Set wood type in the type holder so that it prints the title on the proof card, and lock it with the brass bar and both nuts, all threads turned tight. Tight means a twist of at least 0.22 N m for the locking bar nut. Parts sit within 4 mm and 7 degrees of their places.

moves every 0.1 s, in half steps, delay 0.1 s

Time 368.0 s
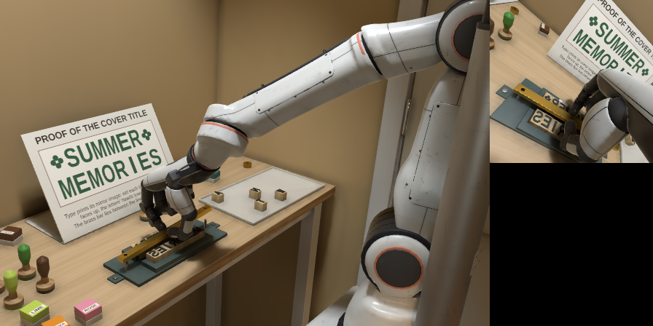C522 R467632480503600505422499562001t524551654i526582656m509564589r486560580l469559573e579518429

hold
R503502499
R503504499
R502506501
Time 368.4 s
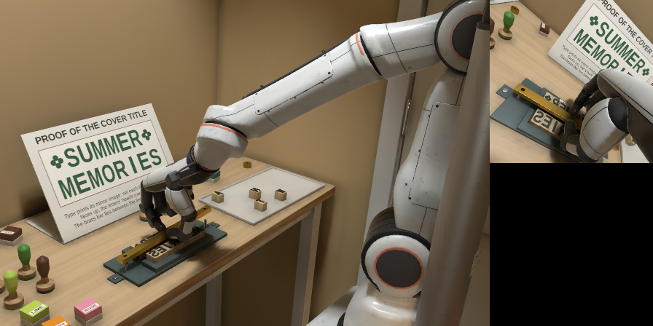C522 R467633479503600505422499562001t524550654i526582656m509564589r486560580l469559573e579518429

R500504500
R502502501
R502500501
hold
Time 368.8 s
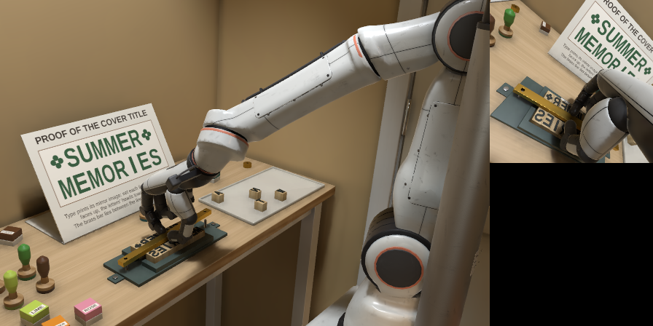C522 R467634480502600505422498562001t524550654i526582656m509564589r486560580l469559573e578518429

hold
Rt502511495i502490495r499501499
R502502501t502507497i502493497
Rt500502499i500498499r500501500
Rt500499500i500501500r501499500
Rt499499500i499502500
Rt500497500
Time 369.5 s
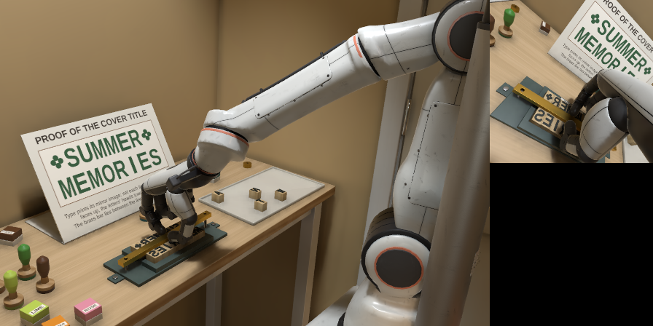C522 R467635480502600505422498562001t524550654i526582656m509564589r486560580l469559573e578518429

Rt500496500i499504501
Rt500494500i499506501
Rt500495500i499506501
Rt500496500i499506501
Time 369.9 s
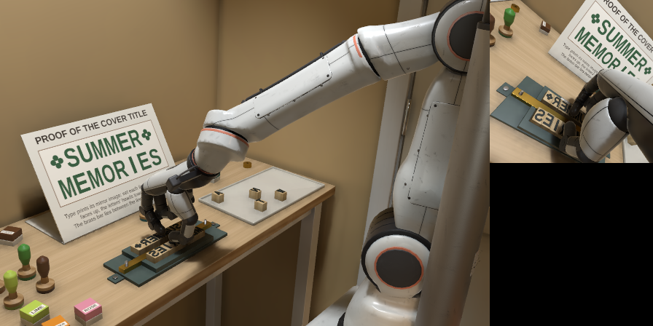C522 R467635480502600505422499562008t524545654i525586655m509564589r486560580l469559572e578518429

Rt500499500
R500500500t500499500i499506501m500499503r500499502l500499502
R502494501498500503500m500499508r500496504l501497504
R502488501495500504500i499505502m500499508r499498508l502496506
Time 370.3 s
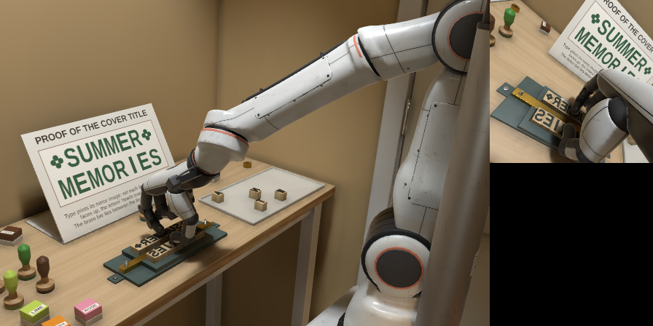C522 R467634479502600505422498562013t524543654i525591656m509563591r487559581l469559573e579518429

R503484502494500503500i500500501m500500509l501498507
R501484503495500504500i500498500m500499508r500500505
R501488503495500504500i500497499m499499507r500500503l500500503
Rm499500503r500500503l501500503
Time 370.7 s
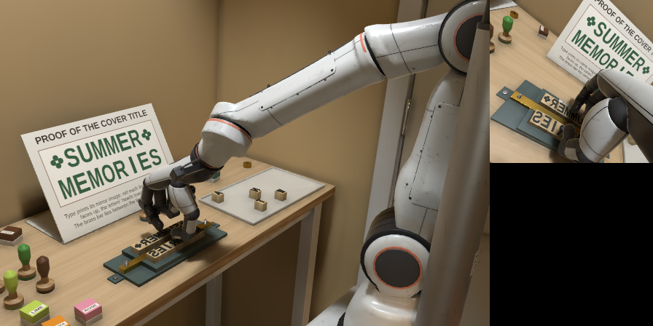C522 R467632480499600502422498562014t524543654i524593657m509562601r486557588l469556581e581519428

Rt500500501i500499500m500500502r500500503
Ri500499500r500500503l501500503
R500498500t500496501i500503500m500500501r500500503
R501488498t500496500l500500501
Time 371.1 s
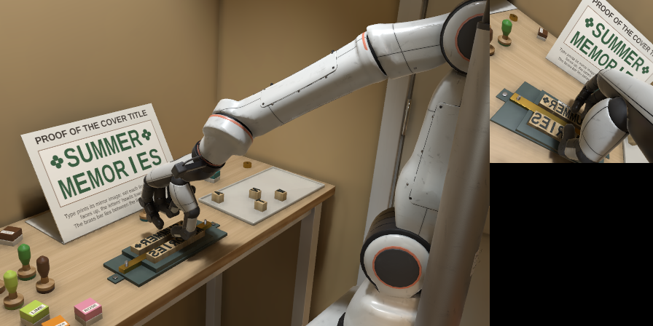C522 R467631480498600501422498562013t524542655i524591657m509561605r486557592l470555584e581519428

R502476501
R506470510500504500500
R509472524500512500500
R518482549500528500500
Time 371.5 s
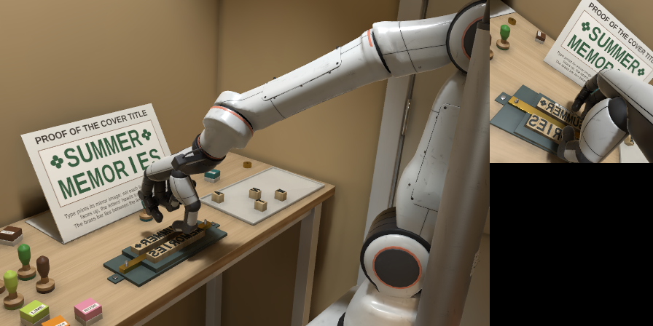C522 R467626481498600501424498564018t524539655i524594657m509562605r486557594l470555585e584519426

R525494577501542498500
R533502595499554497500
R537502609501562498500
R538500611503562499500
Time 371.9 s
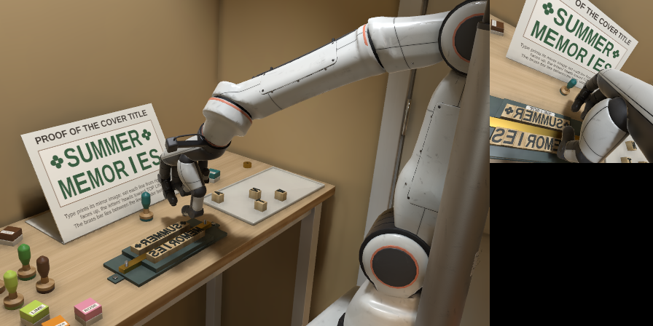C522 R473625498499600500450500587018t524539655i524595657m509562605r486557594l470555585e577518428

R540500612502562497500
R540500615502566497500
R540500615504566498500
R540500612504564498500
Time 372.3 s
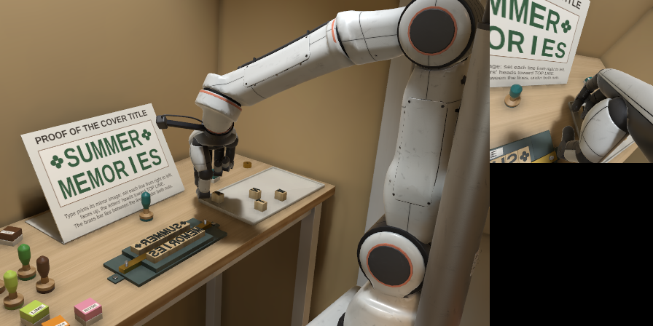C522 R481625520499600499490501599018t524539655i524595657m509562605r486557594l470556585e567518434

R538502611502562497500
R538502611502562497500
R540502612502562497500
R541500613502564497500
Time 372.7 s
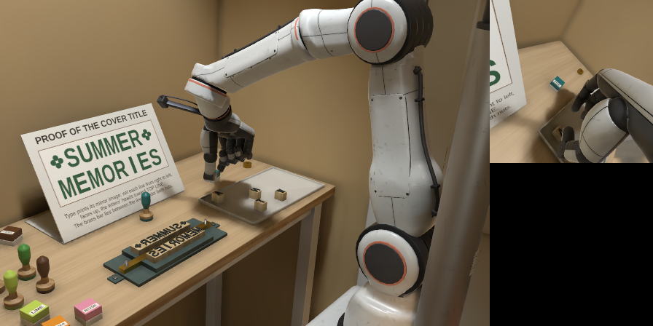C522 R490625547499600499542501591018t524539655i524595657m509562605r486557594l470556585e549522452

R541502613502564497500
R539502610501562498500
R537502609501562498500
R534504598501556498500
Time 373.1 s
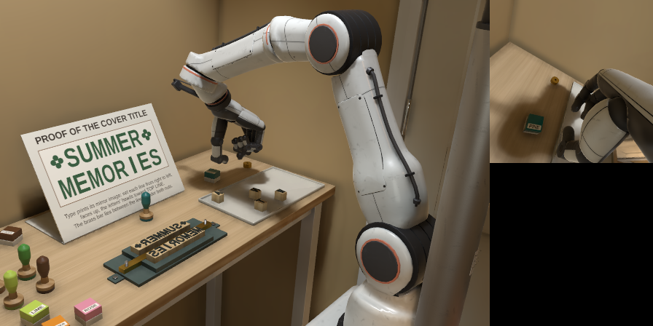C522 R499625572499600499580501560018t524539655i524595657m509562605r486557594l470556585e537534473

R529510586501548498500
R528514576501542498500
R526532568503538499500
R522546559503532499500
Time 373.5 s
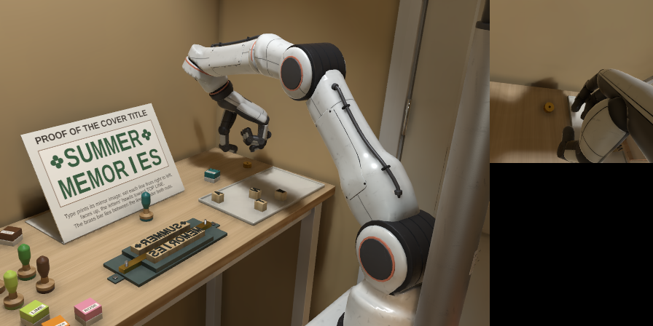C522 R505626588500600499595501531018t524539655i524595657m509562605r486557594l470556585e532548488

R512544535500518500500
R505532515500508500500
R502514504
hold
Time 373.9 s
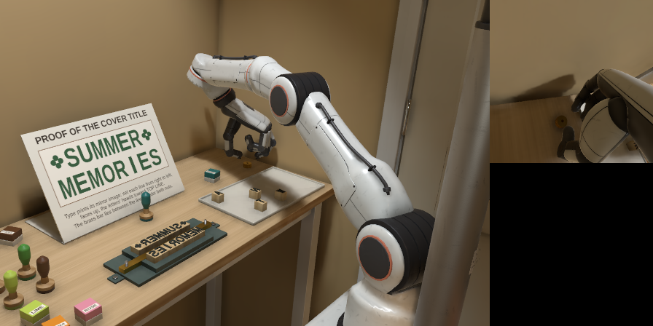C522 R508636597500600499599500515018t524539655i524595657m509562605r486557594l470556585e529563499

hold
hold
hold
hold
R500496496
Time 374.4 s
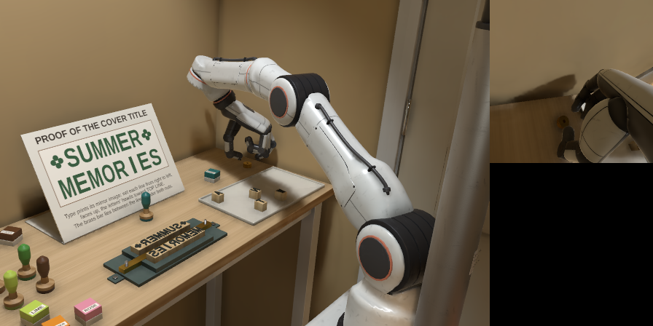C522 R508636597500600500599500515018t524539655i524595657m509562605r486557594l470556585e529563499

hold
hold
hold
R500500500
R499502502
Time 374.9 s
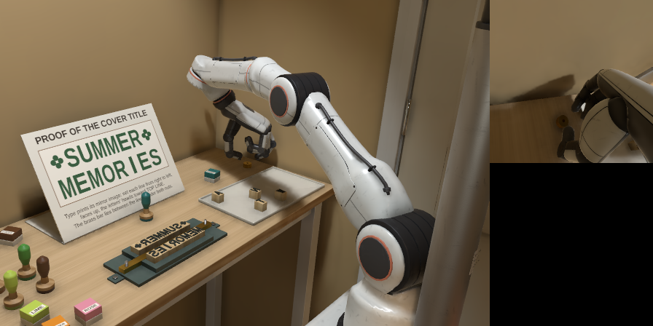C522 R508635597500600500599500515018t524539655i524595657m509562605r486557594l470556585e529562498

R498508503502500501500
R500516504
R501524503
R500526500
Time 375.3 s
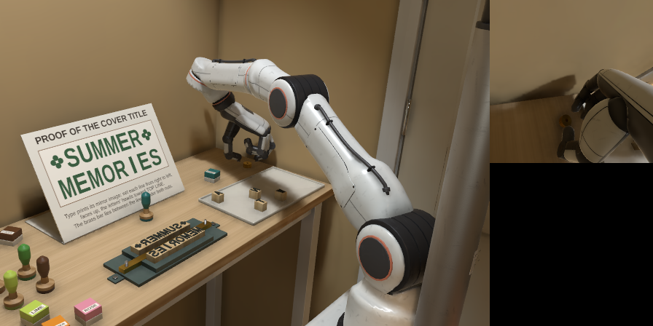C522 R507638598500600500599500515018t524539655i524595657m509562605r486557594l470556585e529564499

R501520498
R501510498
R501504498
hold
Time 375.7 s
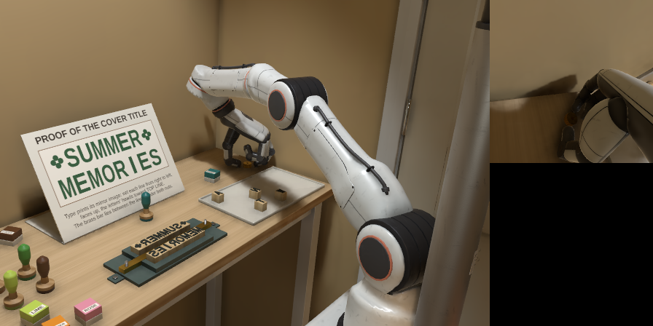C522 R507642598500600500599500515018t524539655i525594656m509562605r486557594l470556585e529564499

Ri499501501
Rt500508500i500496501
Rt500507500
Rt500505500
Ri500496501
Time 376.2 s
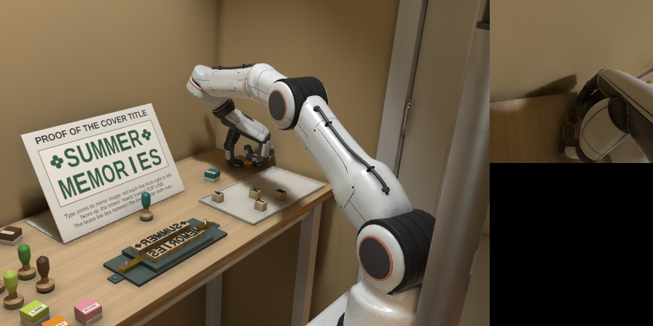C522 R508642598500600501599500515010t524545655i525591656m509561605r486557594l470556585e529565500

Ri500496501
Rt500501500i500496501
Rt500499500i500501500
Rt501501499i501498499m500500499r500501499l500500499
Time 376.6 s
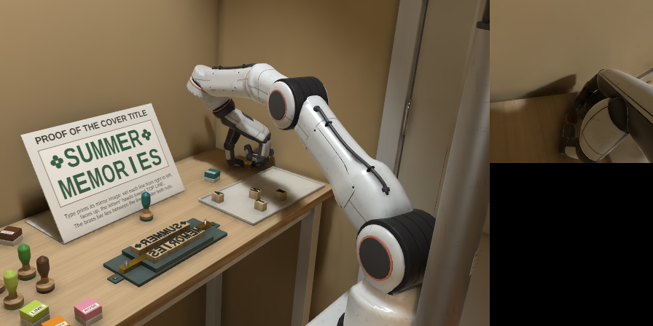C522 R508642598500600501599500515009t524545655i525589657m509561605r486557594l470556585e529565500

Rt501505498i501495498m500500496r500500496l501500496
Rt501507497i501492498m500500495
Rm500500495r500500496l501501496
Rt501507497i501493498m500500495r500500496l501501496
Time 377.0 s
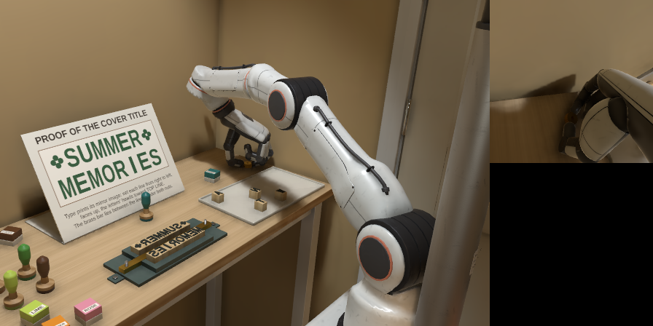C522 R508642598500600501599500515007t524546654i525587655m509561600r486557590l470556581e528565500

Rm500500496r500500496
Rm500500496r500501496l500501497
Rm500500496r500501496l500501497
R499500497m500500496r500501496l500501497
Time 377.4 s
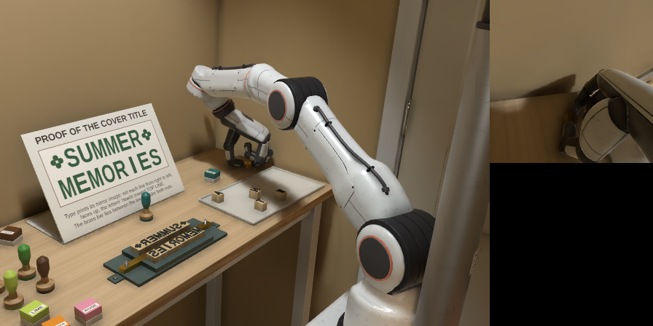C522 R508642598500600501599500515007t525546654i525587655m509562595r486557585l470557576e529565500

R499498497m500500496r499501496l500501497
R499496497
R499494497m500501497r499502498l500501498
R501486498
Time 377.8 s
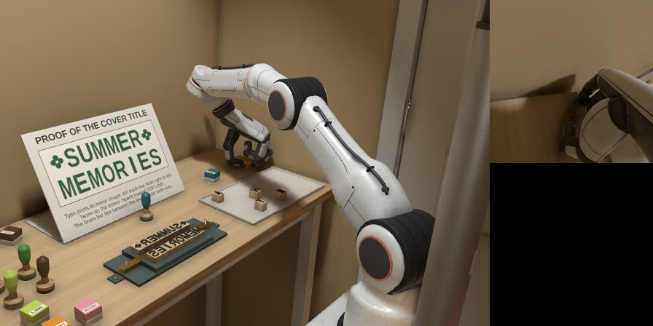C522 R507642598500600500599500515007t525546654i525587656m509562591r486558581l469558574e528565500

R501474498m500502498r500502499l500501499
R502460497
R501444494i501493497r500502499
R498446480500504500500
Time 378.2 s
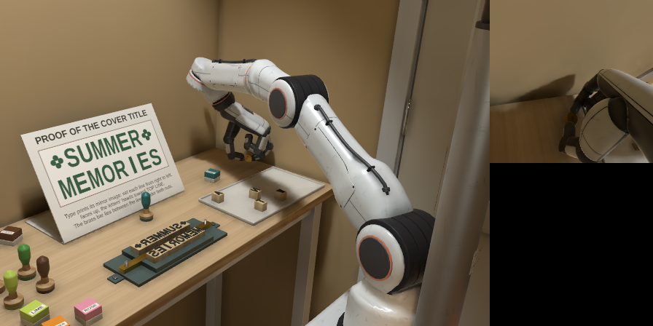C522 R507636598499600500599500515008t525546654i525587656m509564589r486560580l469560573e529563499

R492460461500510500500
R487482435498516499500
R480494410498520499500
R478498398498524499500
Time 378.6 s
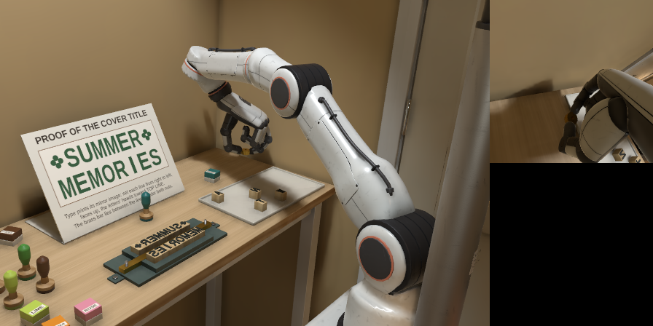C522 R504629585499600501600501505008t525546654i525587656m509564589r486561580l469560572e529554492

R478498393498526499500
R476498389497526498500
R477498388497526498500
R476500389496526500500
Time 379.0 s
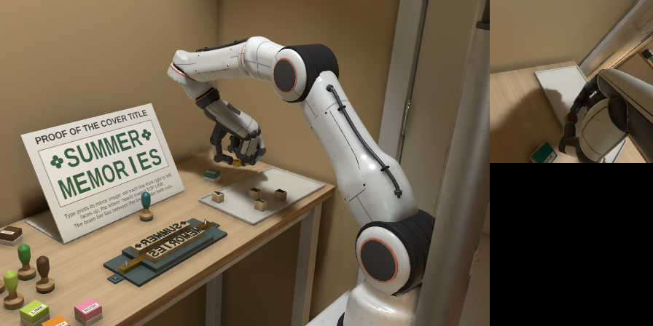C522 R499628564500600502599501488008t525546654i525587656m509564589r486561580l469560572e529546484

R475500387496526500500
R477500388496526500500
R477500388496528500500
R477498390496528500500
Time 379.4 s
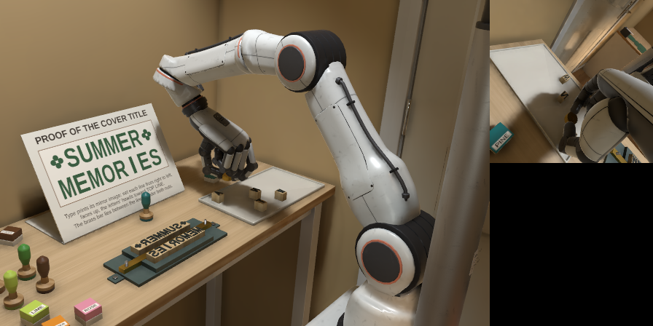C522 R493629537500600502594501466008t525546654i525587656m509564589r486561580l469560572e530537472

R476500389496526500500
R476500389496526500500
R477500390496526500500
R479506403497522501500
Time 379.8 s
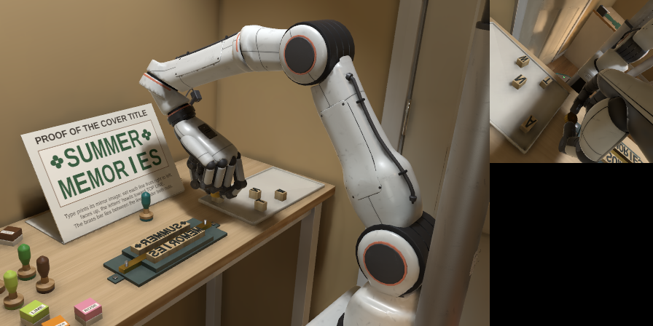C522 R487629514500600502586501448008t525546654i525587656m509564589r486561580l469560572e532532463

R484518419497518501500
R490524446495514501500
R495522472495508501500t500506498
R500514488
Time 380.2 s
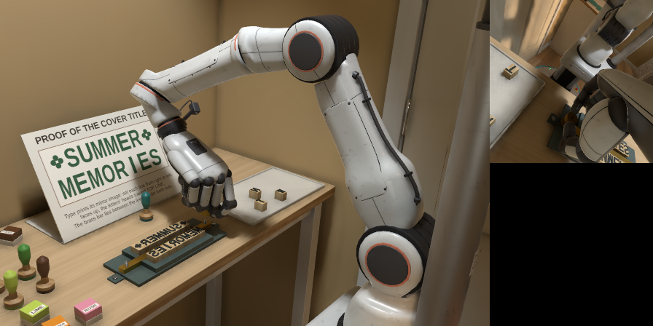C522 R484633501501600501580500440008t525546654i525587656m509564589r486561580l469560572e531531460

hold
R503500499
hold
hold
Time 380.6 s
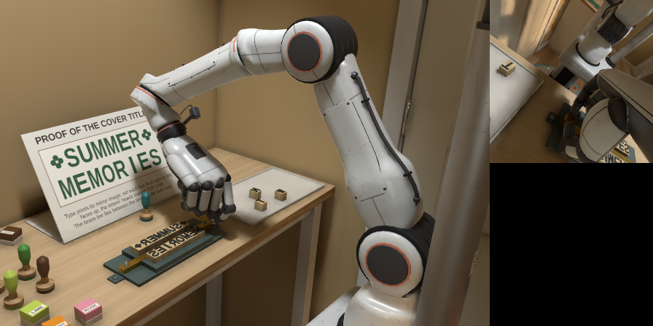C522 R484634501500600500580500440008t524546654i525587656m509564589r486561580l469560572e531531460

hold
hold
hold
R504498500
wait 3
R499500502
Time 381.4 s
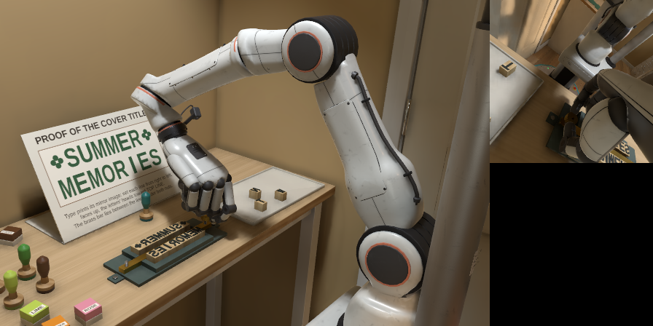C522 R484634501500600500580500440008t524546654i525587656m509564589r486561580l469560572e532531460

Ri502492496
R499500502
R499498502502500501500
R501500503
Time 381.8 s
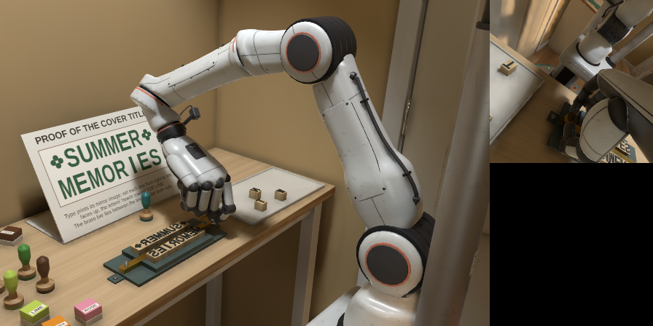C522 R483635501500600500580500440008t524546654i526586655m509564589r486561580l469560572e531531460

R502502501
R502504497
R503504495
R502504497
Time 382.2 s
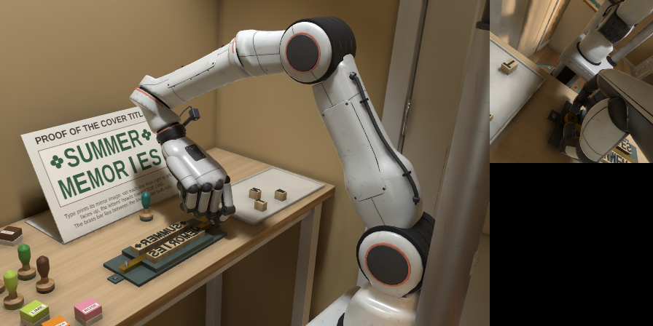C522 R484636501500600501580500440008t524546654i526586655m509564589r486561580l469560572e531531460

R502504497
R503502499
R503502499
R502502501
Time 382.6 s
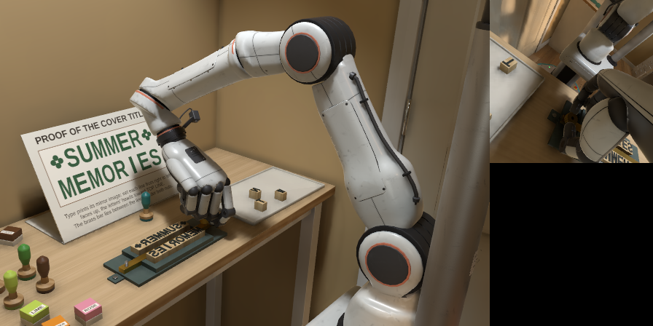C522 R484636501500600500580500440008t524546654i526586655m509564589r486561580l469560572e531531460

R502502501
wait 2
Rt501503499i500496499
Rt500500501i500499500
Rt500499500i500501500
Rt500498500i500502500
Rt500498499
Rt500497500i500502500
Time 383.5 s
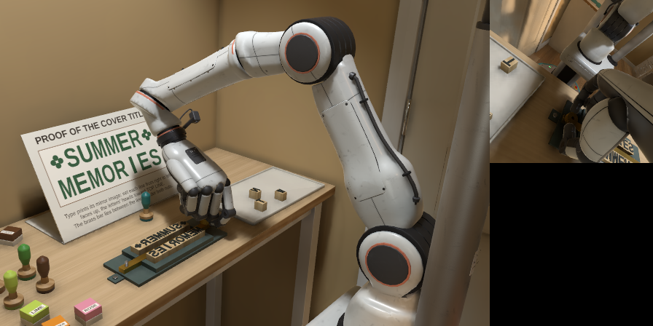C522 R484637501500600500580500440011t524544654i526588655m509564589r486561580l469560572e531532461

Rt500495500i499506500m500499506r500497504l501497503
Ri499506501m500499508r500496505l500498504
Ri499504501m500501510r500497509l501497508
Rm500500509r500500506l500500505
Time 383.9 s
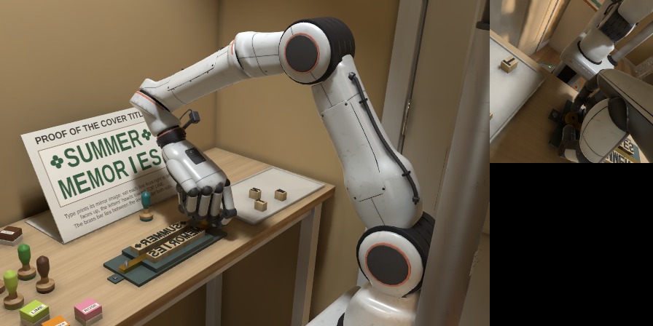C522 R483637501500600500580500440018t523539654i525594656m509563595r486558584l469557576e530532461

Rm500499507r500500504l501500503
Rm500498506r500500503l501500502
R503492499r500500503l501500502
R503480499m500500502r500500503l500500502
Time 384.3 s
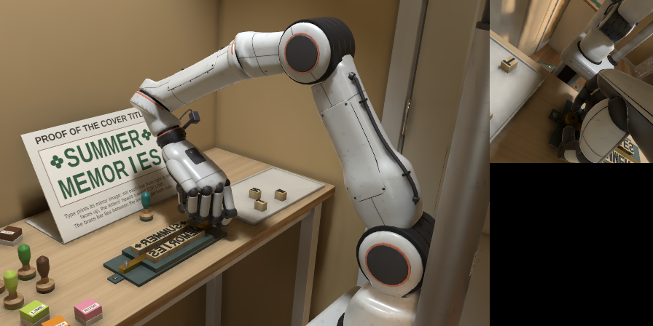C522 R484637501500600500580500440019t523538654i525594656m509562604r486557590l470556581e531532461

R503460499r500500503l500500502
R503434499
R501414498l501499502
R496406495500496500500
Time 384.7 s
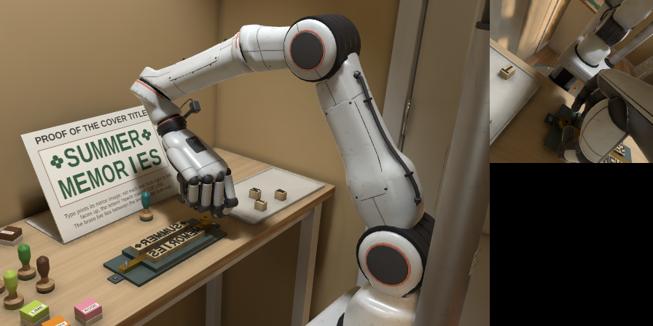C522 R484626501499600501580501440019t523538654i525595656m509562605r486557593l469556583e534529458

R482414492501484498500
R462432483499466497500
R440460475499448497500
R419482468501432498500
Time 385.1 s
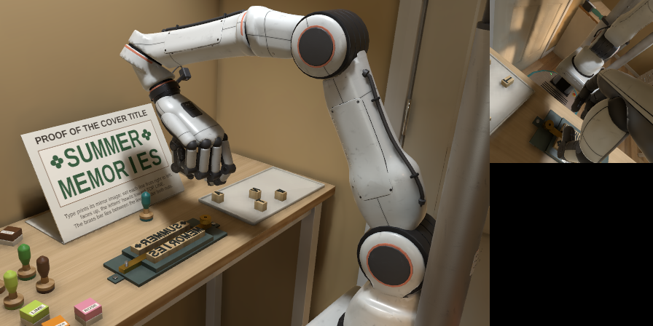C522 R478609499499600500590501456019t524538654i525595656m509562605r486557594l470556584e532529454

R408496464503422499500
R409500462503420499500
R407498461502418501500
R406498463502420501500
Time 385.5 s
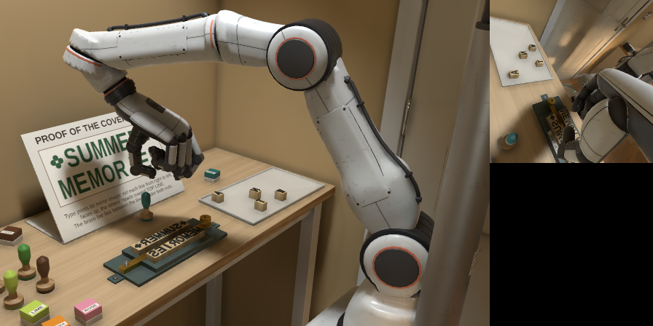C522 R458608491501600500599499513019t524538654i525595656m509562605r486557594l470556584e521533448

R406498463501420503500
R408498464502420504500
R408498464502418504500
R404496462500416504500
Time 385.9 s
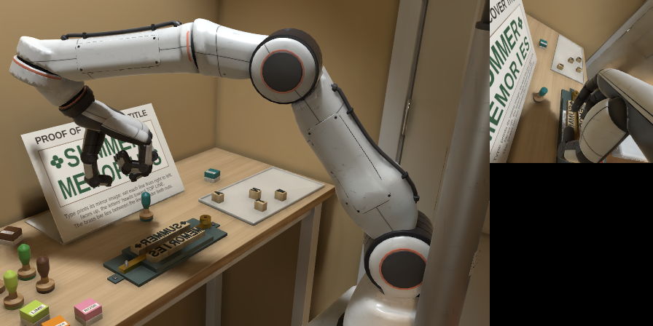C522 R440608485502600500579499561019t524538654i525595656m509562605r486557594l470556584e517535442

R404496462500418504500
R406496463501420505500
R407498461501418507500
R409496462501418507500
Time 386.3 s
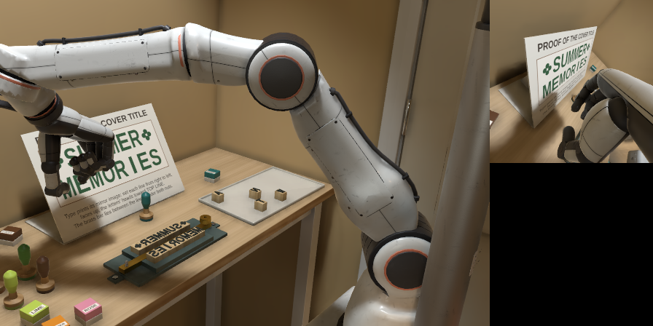C522 R419608477503600500529499596019t524538654i525595656m509562605r486557594l470556584e515536436

R408498464499418506500
R406506463499418506500
R406522463499420506500
R408542464498422508500
